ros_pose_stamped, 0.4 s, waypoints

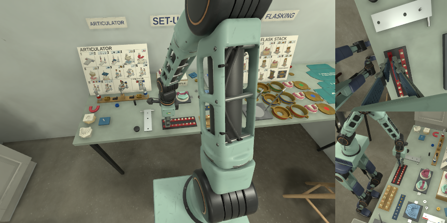R 404 83 42, 0 0 -100, 100 0 0, 10. Base. Camera -6 127 674, 61 -7 -79, -11 -99 0
pose: {position: {x: 0.4042, y: 0.0828, z: 0.0423}, orientation: {x: 0.707, y: 0.708, z: 0.001, w: 0.001}}
gripper: {position: 0.0102}
base: {forward: 0.0000, left: 0.0000, turn_left: 0.000}

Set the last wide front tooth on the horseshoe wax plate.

pose: {position: {x: 0.4051, y: 0.0827, z: 0.0276}, orientation: {x: 0.706, y: 0.708, z: 0.001, w: 0.001}}
base: {forward: -0.0001, left: -0.0002, turn_left: 0.000}
